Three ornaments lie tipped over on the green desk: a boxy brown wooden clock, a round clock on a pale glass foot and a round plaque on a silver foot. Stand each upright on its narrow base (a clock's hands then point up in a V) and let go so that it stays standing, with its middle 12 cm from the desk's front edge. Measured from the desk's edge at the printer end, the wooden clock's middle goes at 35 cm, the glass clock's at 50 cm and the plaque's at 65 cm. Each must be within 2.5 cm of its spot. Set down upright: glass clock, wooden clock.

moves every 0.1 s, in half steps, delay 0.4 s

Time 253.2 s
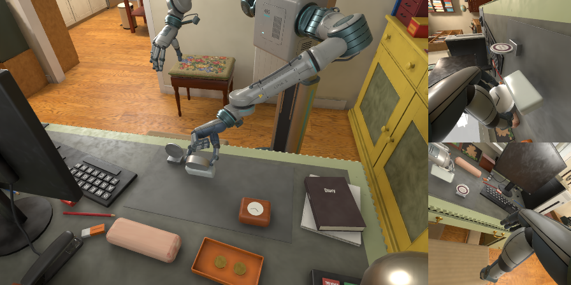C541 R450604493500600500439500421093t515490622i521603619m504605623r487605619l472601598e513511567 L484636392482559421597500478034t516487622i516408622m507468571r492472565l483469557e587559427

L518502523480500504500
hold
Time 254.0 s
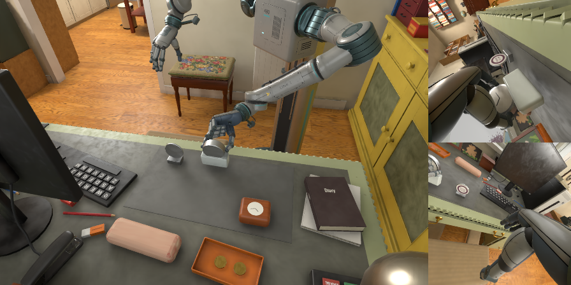C541 R449604493500600501439500421093t515490622i521603619m504605623r487605619l472601598e513511567 L495637405479532408597500477034t516487622i516408622m507468570r492471565l483469557e594564426

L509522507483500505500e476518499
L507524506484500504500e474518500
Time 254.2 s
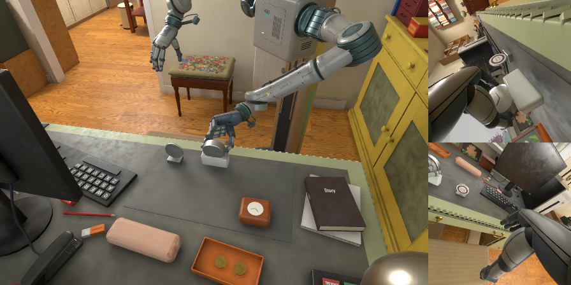C541 R450604493500600501439500421093t515490622i521603619m504605623r487605619l472601598e513511567 L495637405479533408597500477034t516487622i516408622m507468570r492471565l483469557e594564426

L501520504491500504500e478514500
L501514502e487512501
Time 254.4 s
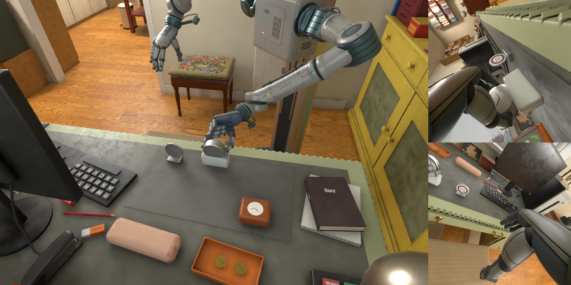C541 R450604493500600500439500421093t515490622i521603619m504605623r487605619l472601598e513511567 L495637405478530407597500477035t516487622i516408622m507468570r492471564l483469557e594565426

L501510502e492510501
hold
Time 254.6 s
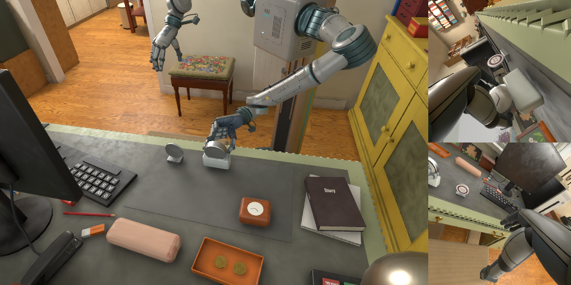C541 R450604493500600500439500421093t515490622i521603619m504605623r487605619l472601598e513511567 L496640406478523405597500477035t516487622i516408622m507468570r492471564l483469557e591567426

hold
hold
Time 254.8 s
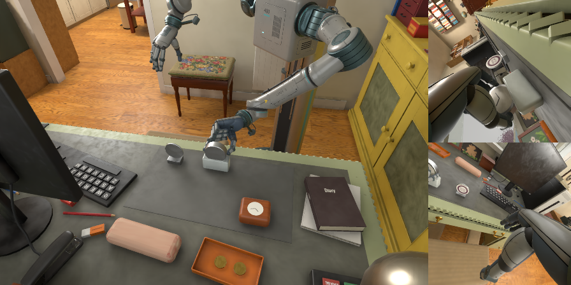C541 R450604493500600501439500421093t515490622i521603619m504605623r487605619l472601598e513511567 L496642406478521405597501477035t515487622i515408622m507468570r492471564l483469557e589568426

Lt501494500i501505501r500500499
L503502501t500499500i500501500r500500499
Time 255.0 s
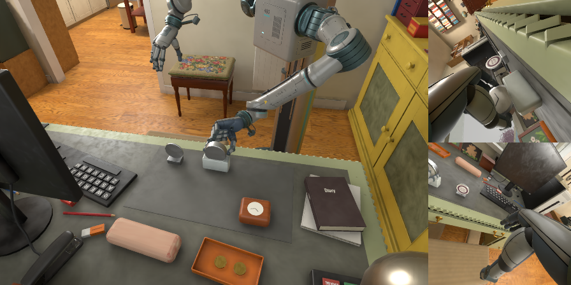C541 R450604493500600500439500421093t515490622i521603619m504605623r487605619l472601598e513511567 L496642406478520405597501477034t513487622i515408621m507468570r492471564l483469557e588569426

Lt500502500i500498500r499500500
L501500502t500504500i500496499r499500500
Lt501511501i501491498m500500504r500500503l500500502
Lt501519500i501486495m499499510r500499507l500500506
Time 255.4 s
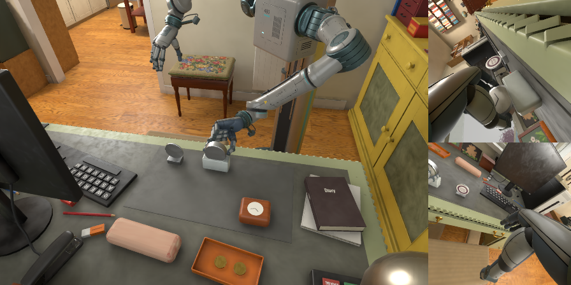C541 R450604493500600500439500421093t515490622i521603619m504605623r487605619l472601598e513511567 L496642406478520405597501477035t513488622i515408621m507468570r492471564l483469557e588569426

Lt502517500i501491497m499499511r500499505l499499510
Lt501512499i500496499m499498511l500500506
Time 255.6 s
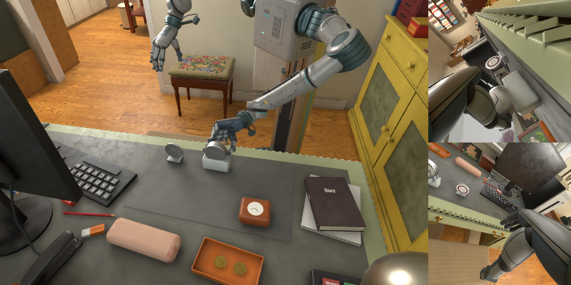C541 R450604493500600500439500421093t515490622i521603619m504605623r487605619l472601598e513511567 L496643406478521405597501477037t513489622i515406621m507468570r492471565l483469557e589569426

L499496498502500499500i500502501m500497508r500499503l500500503
L501476497514500497500m500497506r500499503l500499502
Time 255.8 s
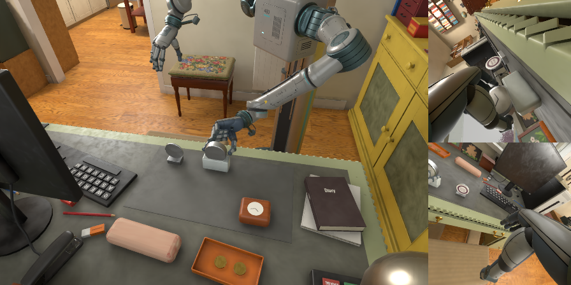C541 R450604493500600500439500421093t515490622i521603619m504605623r487605619l472601598e513511567 L496642406478521405597501477045t513494623i515401620m507468571r492471566l483469558e589569426

L502454495528498493500
L506434487533498491500t501501500r499499503l500499502
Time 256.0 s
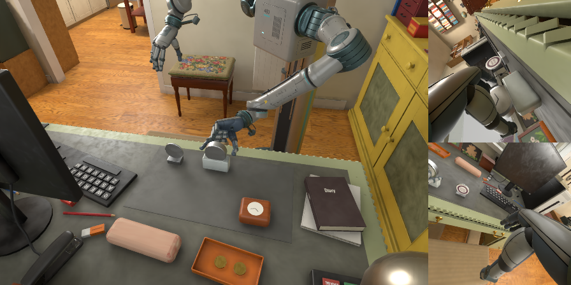C541 R450604493500600500439500421093t515490622i521603619m504605623r487605619l472601598e513511567 L496642406478521405597501477061t514506623i516394618m506467579r492471571l482469563e589569426

L511428474533500491500r499499503l500499502
L522452446534502493500l500499502e576476513
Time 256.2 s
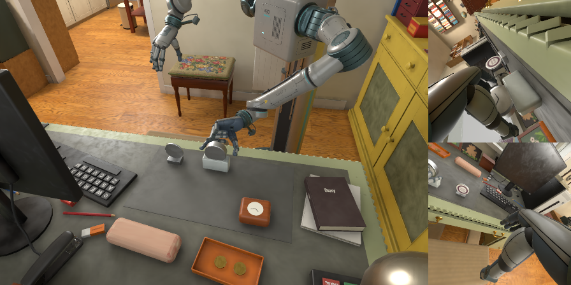C541 R449604493500600500439500421093t515490622i521603619m504605623r487605619l472601598e513511567 L496642406478523405597500477064t514509622i515395618m506465584r492470572l482469564e589569426

L533484420534500493500r500500502l500499502e549466515
L539504407536500492500e517452515
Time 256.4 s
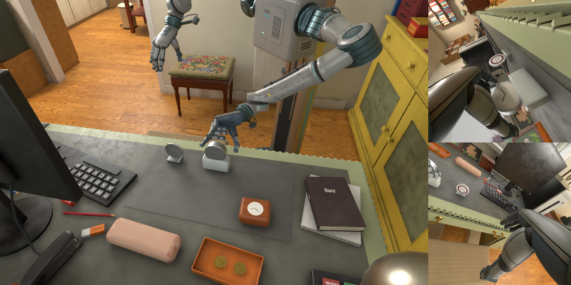C541 R450604493500600500439500421093t515490622i521603619m504605623r487605619l472601598e513511567 L497636405479534408598500478064t514509622i515396618m506464586r492469574l482468566e595566426

L537516408534500493500r500500501l500500501e488440513
L538520405534500493500l500500503e464440512
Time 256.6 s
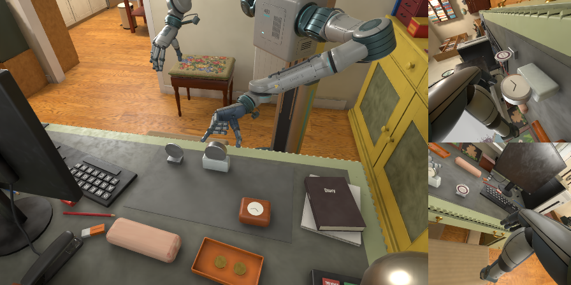C541 R450604493500600500439500421093t515490622i521603619m504605623r487605619l472601598e513511567 L498629402480545413597500478065t515510622i515396618m506464586r491469576l482468567e604563427

L539524407533500491500
L539526407533500491500
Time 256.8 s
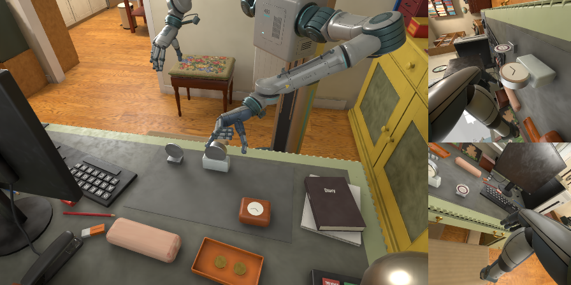C541 R450604493500600500439500421093t515490622i521603619m504605623r487605619l472601598e513511567 L502629393481557420597500477065t515510622i515396618m506464586r491469577l482467568e610559428

L536526412533500491500
L530524419534500493500
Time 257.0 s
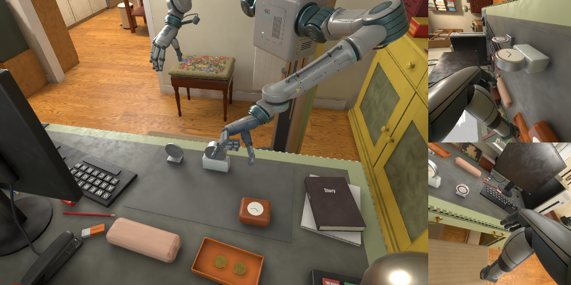C541 R450604493500600500439500421093t515490622i521603619m504605623r487605619l472601598e513511567 L507632383483567428597500477065t515510622i515396618m506464586r491469578l482467568e609553430

L524520430534500493500
L520516442533500491500
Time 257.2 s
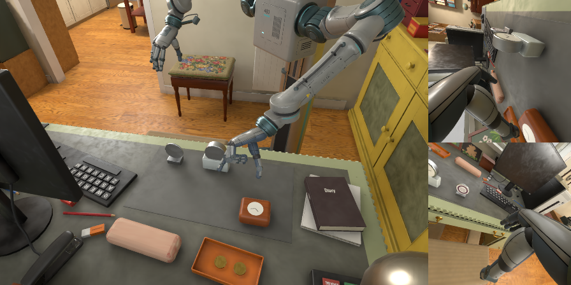C541 R450604493500600500439500421093t515490622i521603619m504605623r487605619l472601598e513511567 L511635372485576437597500477065t515510622i515396618m506464586r491469578l482467570e603548431

L515512457529500493500
L508506477517500495500
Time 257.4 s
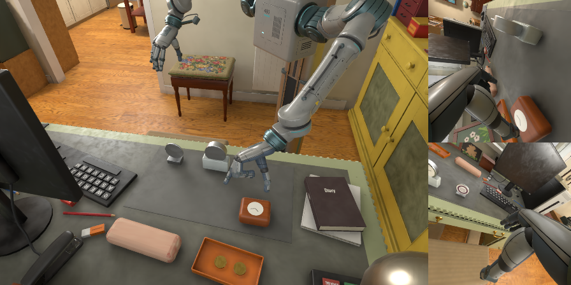C541 R450604493500600500439500421093t515490622i521603619m504605623r487605619l472601598e513511567 L515638363488584448597500478065t515510622i515396618m506464586r491469578l482467570e595547431

L503502492506500498500
hold
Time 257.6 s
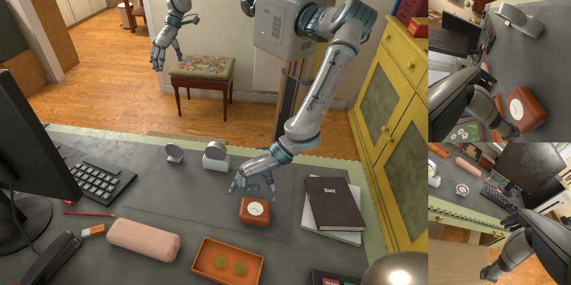C541 R450604493500600500439500421093t515490622i521603619m504605623r487605619l472601598e513511567 L518640356490591459597500478065t515510622i515396618m506464586r491469578l482467570e587551430

hold
hold
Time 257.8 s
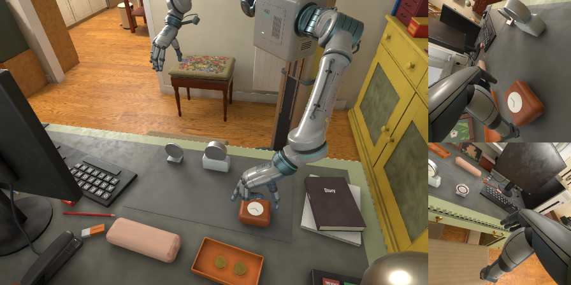C541 R450604493500600501439500421093t515490622i521603619m504605623r487605619l472601598e513511567 L520642353493595469597500478065t515510622i515396618m506464586r491469578l482467570e581559429

hold
L500516496
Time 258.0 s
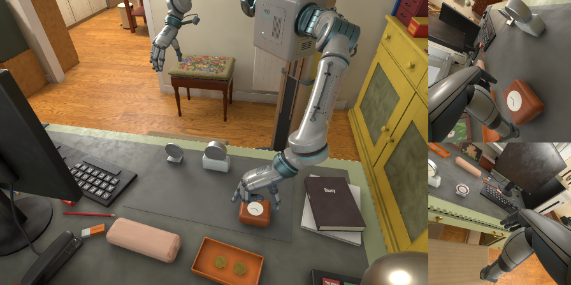C541 R450604493500600501439500421093t515490622i521603619m504605623r487605619l472601598e513511567 L520642353493595470597500477065t515510622i515396618m506464586r491469578l482467570e580561428

L501534491
L499544492
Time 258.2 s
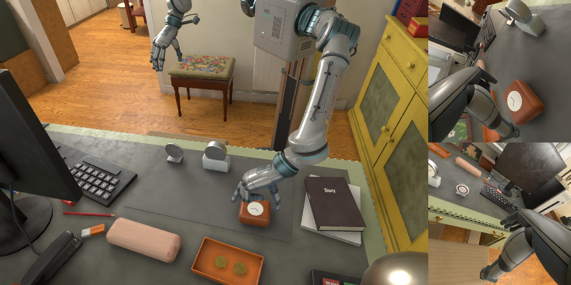C541 R450604493500600500439500421093t515490622i521603619m504605623r487605619l472601598e513511567 L520642353493595470597500478065t515510622i515396618m506464586r491469578l482467570e580561428

L500544496
L499534498
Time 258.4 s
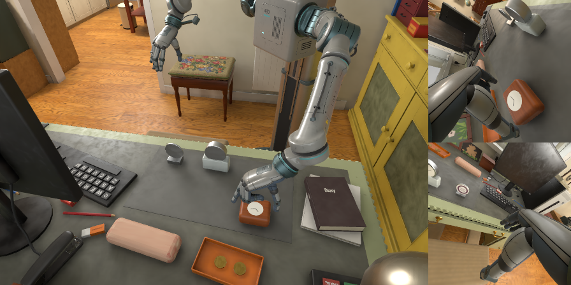C541 R450604493500600500439500421093t515490622i521603619m504605623r487605619l472601598e513511567 L520642352493595470597500478065t515510622i515396618m506464586r491469578l482467570e580561428

L500522500
hold
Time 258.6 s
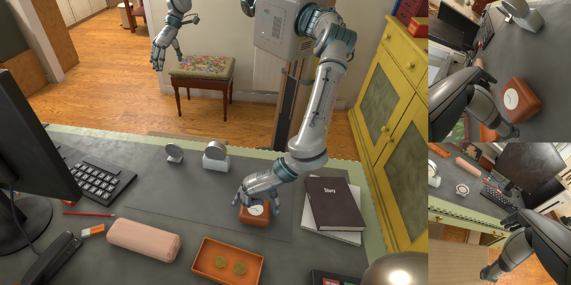C541 R450604493500600500439500421093t515490622i521603619m504605623r487605619l472601598e513511567 L520647351494595470597500478065t515510622i515396618m506464586r491469578l482467570e579565428

L500502500
hold
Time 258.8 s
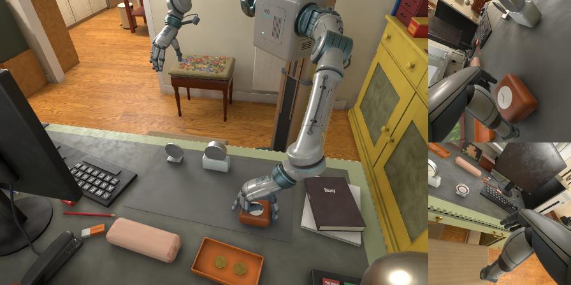C541 R450604493500600501439500421093t515490622i521603619m504605623r487605619l472601598e513511567 L520651351494595470597500478065t515510622i515396618m506464586r491469578l482467570e577570428

hold
Lt500495500i500504501
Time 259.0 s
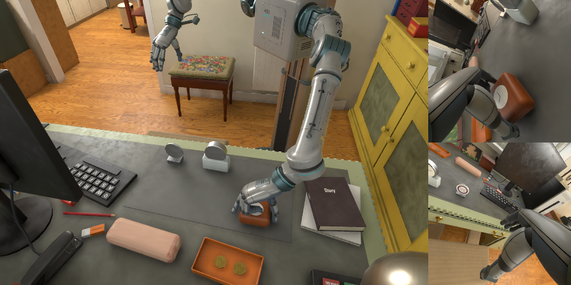C541 R450604493500600500439500421093t515490622i521603619m504605623r487605619l472601598e513511567 L520653351494595470597500478065t515510622i515396618m506464586r491469578l482467570e577572428

hold
Lt500495500i500504501
Lt500495500
Lt500495500
Lt500495500
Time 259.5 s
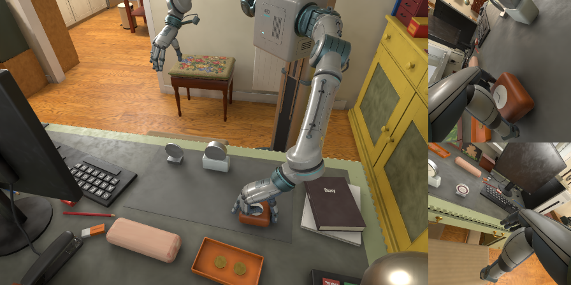C541 R450604493500600500439500421093t515490622i521603619m504605623r487605619l472601598e513511567 L520653351493595470597500478064t515510622i515397619m506464586r491469578l482467570e577572428

Lt500498500i500499500l501500500
Lt500494501i500505502m500501497r500501497l501501498
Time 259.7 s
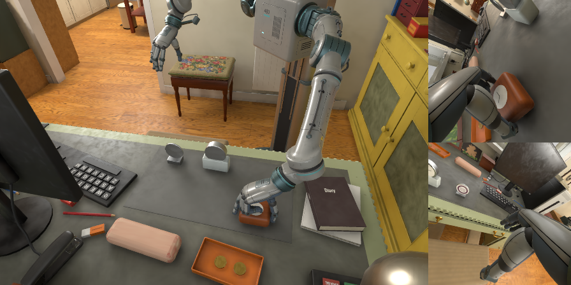C541 R450604493500600500439500421093t515490622i521603619m504605623r487605619l472601598e513511567 L520653351493595470597500478058t515505622i516401620m506464586r491469578l482467570e577572428

L500498500498500501500t500491501i500509502m500502496r500501496l502501496
L501492502486500503500m500502496r500501496
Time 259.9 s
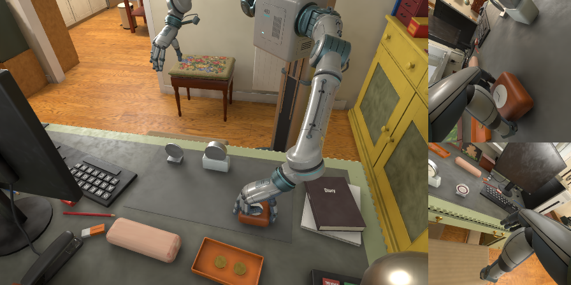C541 R450604493500600500439500421093t515490622i521603619m504605623r487605619l472601598e513511567 L520653351493595470597500478056t515503622i516400619m506464586r491469578l482467570e577572428

L503486503474500506500t500488500i500510502m500502496r500501496l502501496
L505476507469500508500m500502496r500501496l501501496e545436499
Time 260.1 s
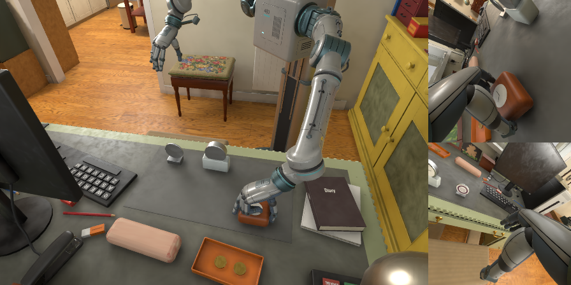C541 R450604493500600500439500421093t515490622i521603619m504605623r487605619l472601598e513511567 L520653351493595470597500478056t515502622i515399619m506464586r491469578l482467570e577572428

L505468513466500507500t500487501i500507502m500501496r500501496l501501496e556442501
L507464523468500506500t500488501m500501496r500501496l501501496
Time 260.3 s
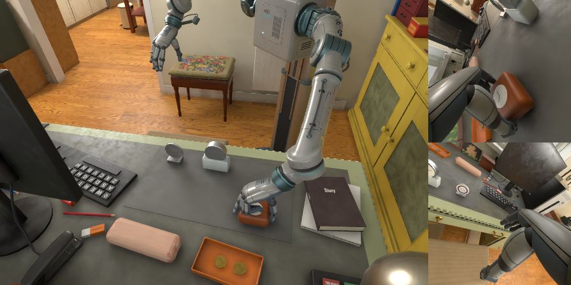C541 R450604493500600500439500421093t515490622i521603619m504605623r487605619l472601598e513511567 L520653351493594468597500478054t515503622i516401620m506465584r491469576l482468568e577572428

L511464534468500506500m501501496r500501496l501500496
L515470550470502505500m501501496r500501496
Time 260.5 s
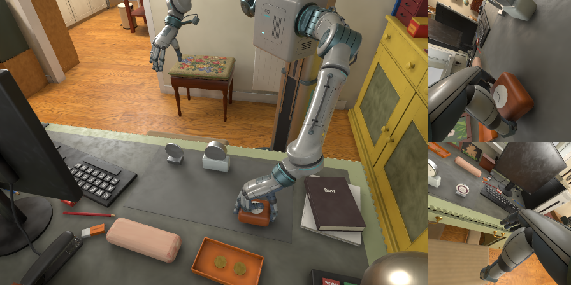C541 R450604493500600501439501421093t515490622i521603619m504605623r487605619l472601598e513511567 L520651351490590458597500478053t515502622i516403620m506466581r491470575l483469565e581565427

L516476562471502507500m500501496r500501496l500500498
L511486554476500505500m500501496r500501496l500500498
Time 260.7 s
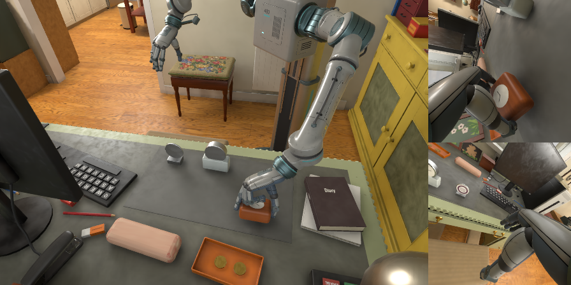C541 R450604493500600500439500421093t515490622i521603619m504605623r487605619l472601598e513511567 L520647352488584446598500478053t515502622i516401620m506467579r492470572l483470563e587559428

L506494536486500503500
L504500526490500502500m500500497r500500496l500499499e533520508
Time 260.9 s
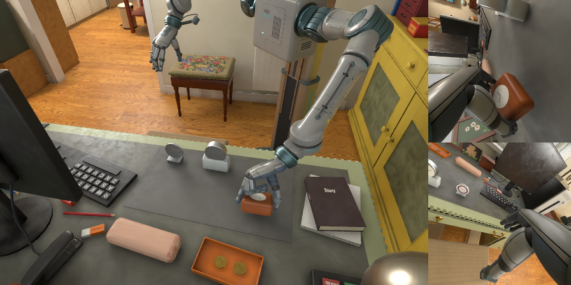C541 R449604493500600500439501421093t515490622i521603619m504605623r487605619l472601598e513511567 L522643356486576437598500478053t515503622i516402620m507467577r492471570l484470560e598556428

L506502526492500501500
L508500525492500501500
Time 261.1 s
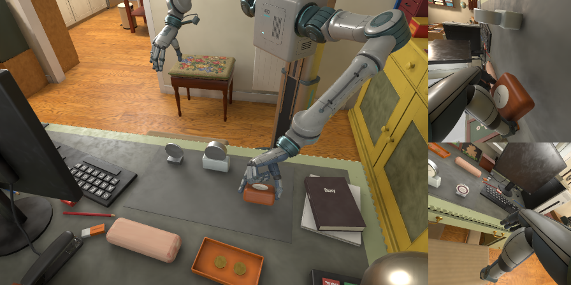C541 R450604493500600500439500421093t515490622i521603619m504605623r487605619l472601598e513511567 L523641363484569429597500478053t515503622i516402620m507468574r492472568l484470559e612559429

L510500524490500502500e511490506
L509500533486500503500e495464504
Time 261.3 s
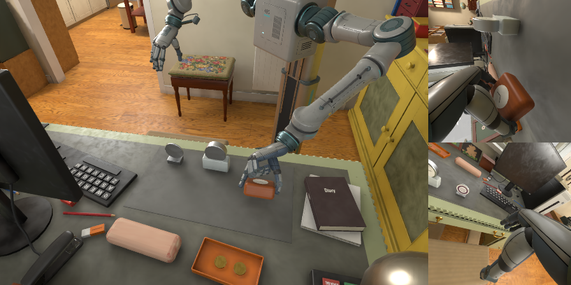C541 R450604493500600500439500421093t515490622i521603619m504605623r487605619l472601598e513511567 L524640366483565426597500478053t515503622i516402620m507469572r492472567l483470557e619563430

L510502548480500504500e491458504
L513504559472502507500e493468503
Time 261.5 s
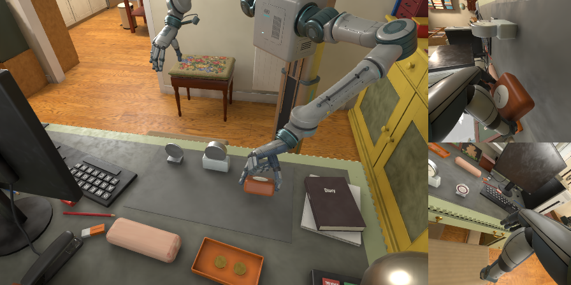C541 R449604493500600500439501421093t515490622i521603619m504605623r487605619l472601598e513511567 L524640369483563424597499478053t515503622i516402620m507468571r492472565l483469557e622565431

L516506562469502508500e494486500
L514508557467502509500e492502497
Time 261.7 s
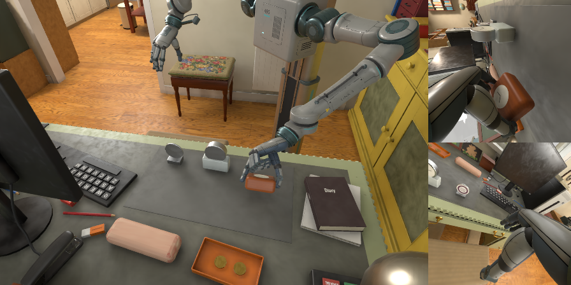C541 R450604493500600501439500421093t515490622i521603619m504605623r487605619l472601598e513511567 L526640371483559421598499478053t515503622i516402620m507468571r492472565l483469557e624565432

L512508547466500507500e491518493
L510506535470500505500e495526493
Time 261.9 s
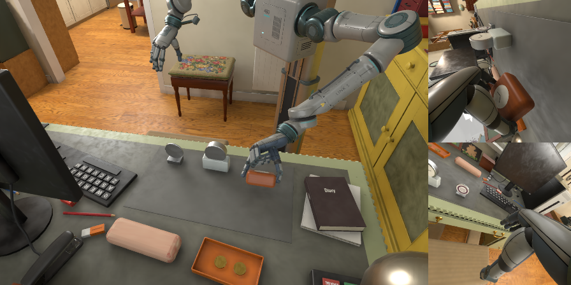C541 R449604493500600500439500421093t515490622i521603619m504605623r487605619l472601598e513511567 L526640377482552417598499478053t515503622i516402620m507468571r492472565l483469557e623560432

L506502519483500505500e499522496
hold
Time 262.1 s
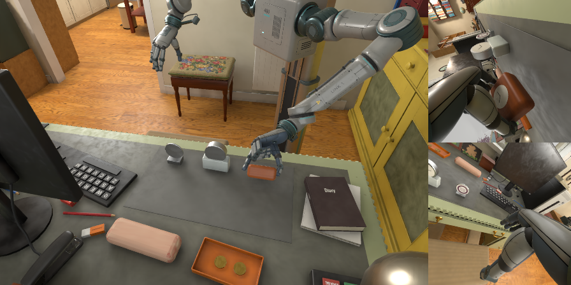C541 R450604493500600500439500421093t515490622i521603619m504605623r487605619l472601598e513511567 L528641384479541411597500477053t516503622i516402620m507468571r492472565l483469557e623558433

hold
hold
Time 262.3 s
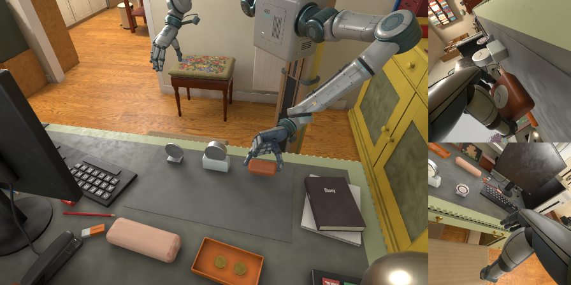C541 R450604493500600501439500421093t515490622i521603619m504605623r487605619l472601598e513511567 L529641388478529407597500477053t516503622i516402620m507468571r492472565l483469557e622560432

L498514501e497514497
L498524501e496524495
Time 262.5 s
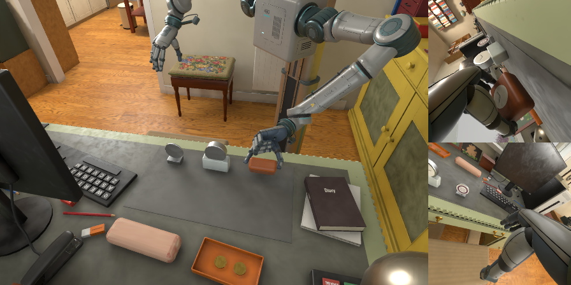C541 R450604493500600501439500421093t515490622i521603619m504605623r487605619l472601598e513511567 L530641390478524406597500477053t516503622i516402620m507468571r492472565l483469557e622562431

L498524501e499524496
L500516500e499518498
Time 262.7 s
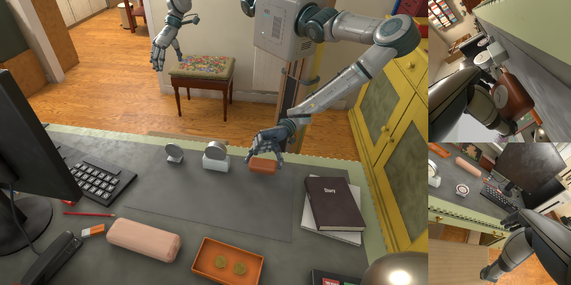C541 R450604493500600500439500421093t515490622i521603619m504605623r487605619l472601598e513511567 L530641390478524406597500477053t516503622i516402620m507468571r492472565l483469557e622563431

L501508508e495504498
L504508516e495494498
